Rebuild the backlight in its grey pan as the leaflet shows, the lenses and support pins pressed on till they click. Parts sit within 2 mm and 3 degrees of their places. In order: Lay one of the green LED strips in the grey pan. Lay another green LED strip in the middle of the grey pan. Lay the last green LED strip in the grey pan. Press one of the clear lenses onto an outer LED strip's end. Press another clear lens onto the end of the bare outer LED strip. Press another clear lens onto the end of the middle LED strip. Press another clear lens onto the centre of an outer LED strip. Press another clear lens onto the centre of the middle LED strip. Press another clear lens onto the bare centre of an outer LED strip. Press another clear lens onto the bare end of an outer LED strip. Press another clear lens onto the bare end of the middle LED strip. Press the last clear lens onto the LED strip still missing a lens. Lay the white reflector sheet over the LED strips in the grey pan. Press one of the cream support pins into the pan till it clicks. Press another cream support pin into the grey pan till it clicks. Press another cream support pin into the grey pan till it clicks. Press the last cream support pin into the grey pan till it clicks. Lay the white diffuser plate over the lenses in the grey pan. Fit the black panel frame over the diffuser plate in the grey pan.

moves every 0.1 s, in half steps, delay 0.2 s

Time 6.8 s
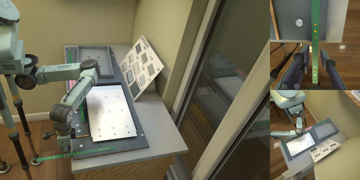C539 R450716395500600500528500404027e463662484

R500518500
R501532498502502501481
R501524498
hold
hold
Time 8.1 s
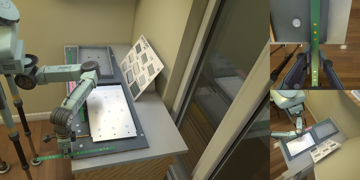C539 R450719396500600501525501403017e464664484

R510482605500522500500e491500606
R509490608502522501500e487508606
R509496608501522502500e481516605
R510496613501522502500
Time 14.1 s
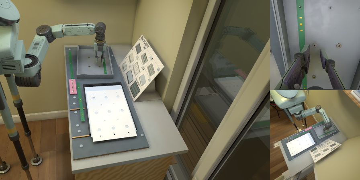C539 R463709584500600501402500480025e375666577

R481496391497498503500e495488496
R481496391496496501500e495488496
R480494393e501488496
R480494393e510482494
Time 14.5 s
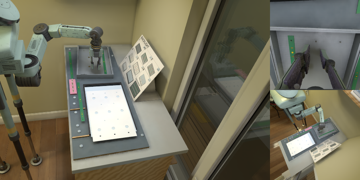C539 R459708560499600500402499478025e372664576

R481494391498498501500e516480494
R483494391e523476492
R482494393495498503500e529474492
R482496389e536472489
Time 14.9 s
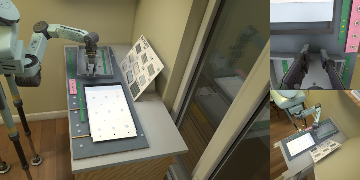C539 R455707538499600499403499476025e373660575

R481496391498498501500e549490495
R482496393e563504497
R481500391498498501500e571498493
R480510393e584508490
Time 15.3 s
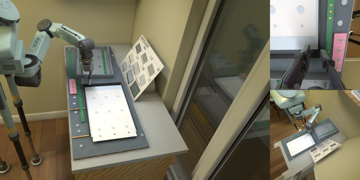C539 R451706514498600498403498475025e381655573

R483522399496498501500e581506486
R489538428496498501500
R494546463498498501500
R496532484
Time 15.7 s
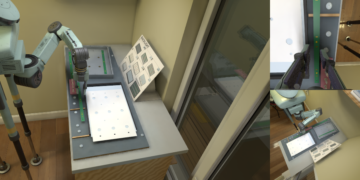C539 R447709493498600497403497474025e398655571

R499512496
hold
hold
R502508501499500496500
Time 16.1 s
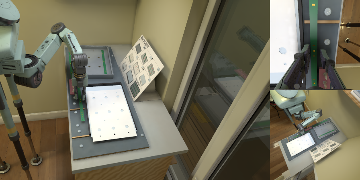C539 R446715490497600496404497473025e402656570

R504516501500500494500
R503522503502498494500
R501522502
R500514500500500500500
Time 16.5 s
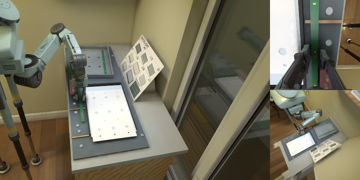C539 R447717490500600496404499473025e402657570

hold
R500500500
R500500500500500500483
hold
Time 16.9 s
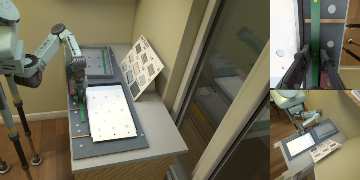C539 R447720490501600497404500473025e402658571

R500500500
hold
hold
hold
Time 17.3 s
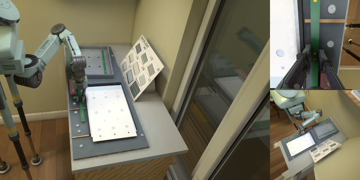C539 R447720490501600497404500473018e402658571

hold
hold
R499476502
R501454511500502500500e482482497
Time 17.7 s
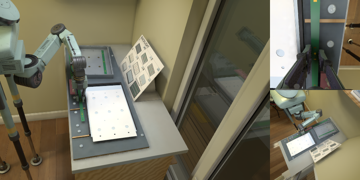C539 R447720490501600497404500473017e402658571

R501444540502502501500
R503446571502502501500
R504460595
R504480605502502501500e427536523
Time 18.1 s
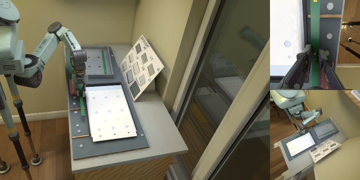C539 R447710496501600497403500474017e398656571

R504494609502504501500e431536518
R505498607e437526509
R505500607502502501500e431504501
R505502607e437496497
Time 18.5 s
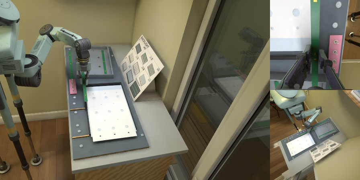C539 R448706518501600497403500476017e382664576

R505502607504502501500e451502498
R504502609e455486491
R506500612502502499500e461488491
R504500609502502499500e474504497
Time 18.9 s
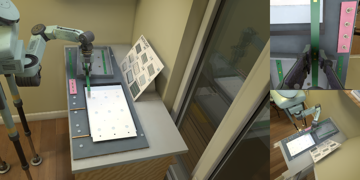C539 R449706541500600497403499477017e369665576

R505502607e487516503
R505502607504502501500e494506500
R505502607e493482494
R505500607502502499500e500478494
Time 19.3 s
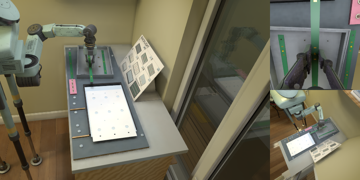C539 R450706565500600498402500478017e363666576

R506502612502504499500e508494500
R505508605e517508505
R505518587504502501500e517516507
R504524559e513516506
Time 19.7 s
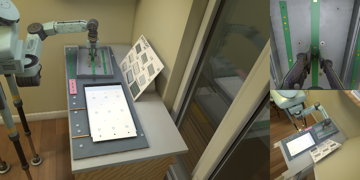C539 R451706588500600498402500481017e363663575

R503520532e505510504
hold
hold
hold
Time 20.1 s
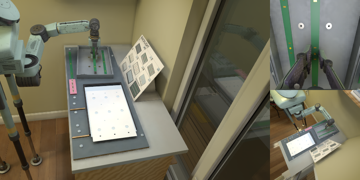C539 R452710599500600499402500481017e366666576

R500522500
R500542500
R500540500
R502522501
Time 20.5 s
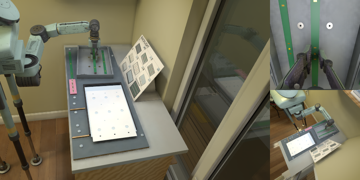C539 R451713599500600500402500481017e366667577

R500510500
R501508498500500500510
R500504500500500500508
hold
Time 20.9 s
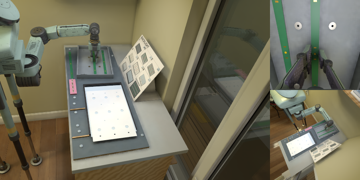C539 R452718599500600500402500481017e365671577

hold
hold
hold
R495480496500500500540e495480495
R486460490500498500540
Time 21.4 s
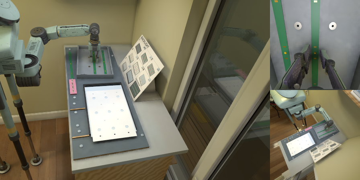C539 R452718599500600500402500481025e365671577

R464460471500486500540
R444472457500470500540
R435482450500462500540e429480478
R432484447500462500540e427478473
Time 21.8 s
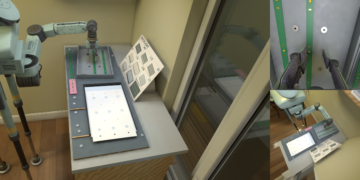C539 R446712595500600500403500474042e361667576

R430486447498462499540e428480469
R430488447498460501540
R432486447498460501535
R432488447498462501500e432486460
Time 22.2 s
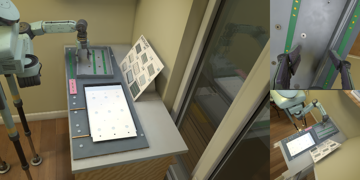C539 R431708583501600501415501448077e345663570

R431498449498460499500e432486454
R438510453498462499500e438494455
R463528471498472501500e461506475
R487542488498476501500e486508492
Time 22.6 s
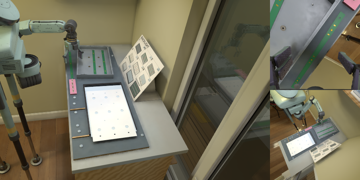C539 R417707572501600501434501425108e330660561

R499532498498448501500e496488493
R500510500500412500500e499472487
R498500499500394500500e500486494
R500500500500390500500e499492496
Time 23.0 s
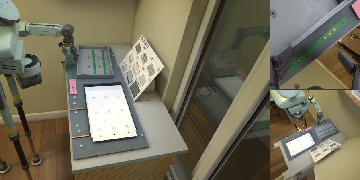C539 R414713570500600500463500407108e325659557

R501500502500390500500e500500500
R500498500500398500500e500502500
R500500500500434500500
R500500500500476500500
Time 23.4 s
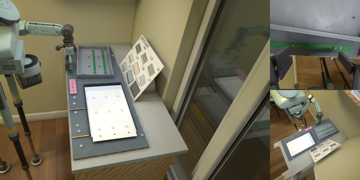C539 R414713570500600500542500409108e325657556

hold
hold
Re498512506
Re499524512
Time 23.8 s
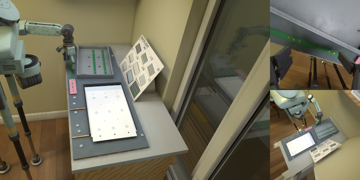C539 R414713570500600500559500419108e325656556

Re501536517
Re503544519
R500514500e501546517
R500544500
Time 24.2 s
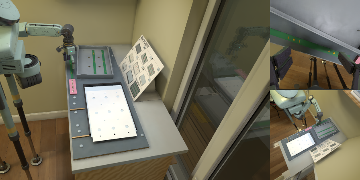C539 R414713570500600500558500419108e325661558

R500560500
R500542500
R500518500500502500500
R500504500500504500500
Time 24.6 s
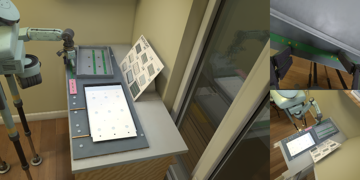C539 R414722570500600500558500419108e325670561

R496500499500510500500
R490500499500518500500
R482500497500522500500
R478500496500524500500
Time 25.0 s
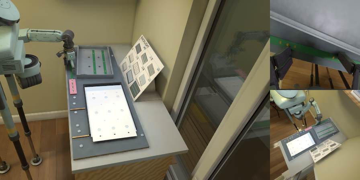C539 R413723570500600500554500416108e324672561

R478502498500524500500e479508486
R475502499500524500500e480506484
R475500499500524500500
R477500502500524500500
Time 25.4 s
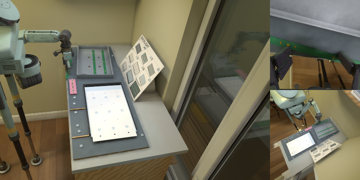C539 R409723569500600500538500408108e320674558

R479500502500522500500e487538494
R483500501500518500500e494542500
R489502501499512502500e496528501
Re499510502
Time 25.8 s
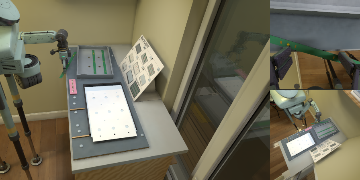C539 R404723569501600500522500403108e316679556

hold
hold
hold
R502488499500498500500
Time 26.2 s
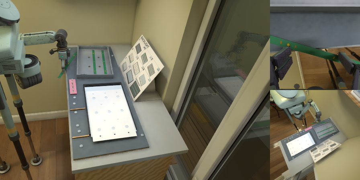C539 R403723569500600500519500402108e316683556

R505474497500498500490e502468499
R504474495500510500460e501472498
R500480492500526500460e500492500
R500488485498534499460e499506502
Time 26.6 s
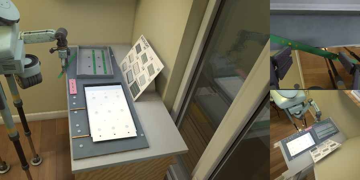C539 R403719569500600500519500402106e316680556

R500492479498536499460e500504500
R500496479500536500460
R498498479500536500460
R498498477500536500460
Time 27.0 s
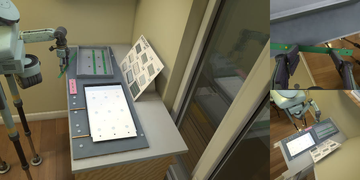C539 R403717566500600500494500400074e316679556

R500498477500536500466e499494498
R500500477500536500500e495488495
R498500479500536500500
R498500479500534500500
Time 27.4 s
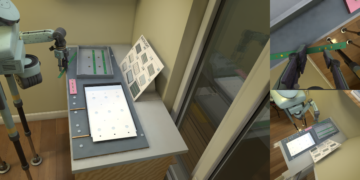C539 R403717561500600500467500406037e316681556

R500500479499534502500
R500500477499536502500e499498502
R500500477500536500500e497492497
R499500481498536499500e500502500
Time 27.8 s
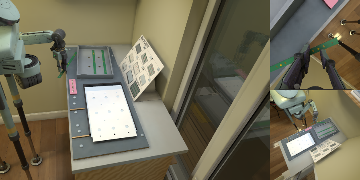C539 R403717556500600500443500418026e316682556

R500500485498540499500e501508502
R500500494500566500500e500502500
R499500498500594500500e499496498
R500500500500608500500e500500500
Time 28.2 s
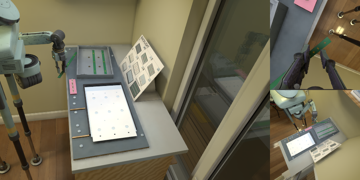C539 R403717552500600500421500439026e316682556

R500500500500602500500e500500500
R500500500500566500500
R500500500500526500500
hold
